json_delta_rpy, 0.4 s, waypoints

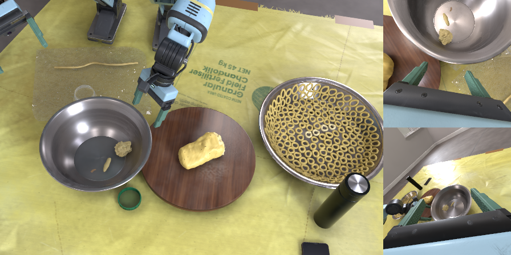R 466 -180 329, 66 66 -36, 61 -75 -27, 110. L 412 112 93, 30 -26 -92, -67 -74 -1, 90. Camera 1102 250 1124, -54 0 -84, -13 99 8

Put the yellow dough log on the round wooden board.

{"right": {"position": {"x": 0.1, "y": 0.1, "z": 0.0}}, "left": {"position": {"x": 18.9, "y": -17.2, "z": -7.3}}}
